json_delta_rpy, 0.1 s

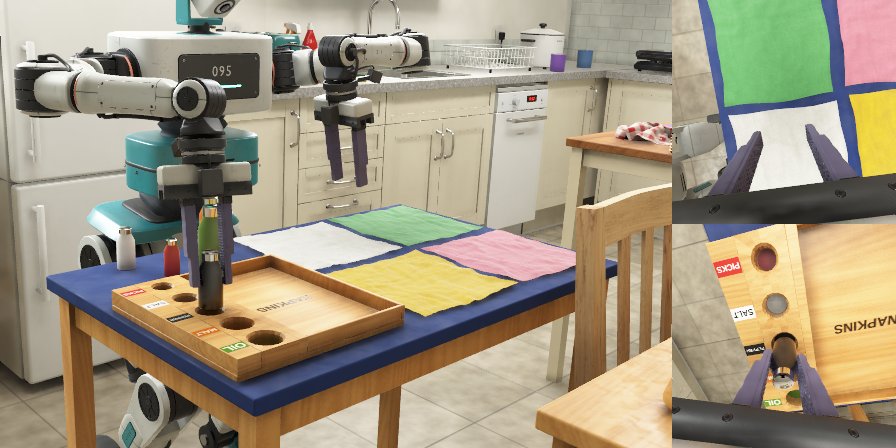R 619 -354 85, 20 -7 -98, 34 94 0, 36. L 383 153 134, 1 17 -98, 100 -2 0, 64. Base. Camera 1566 -1006 480, -70 67 -26, 68 73 3

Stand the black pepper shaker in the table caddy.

{"right": {"position": {"x": -0.7, "y": 0.8, "z": -2.9}, "grip": 0.24}}
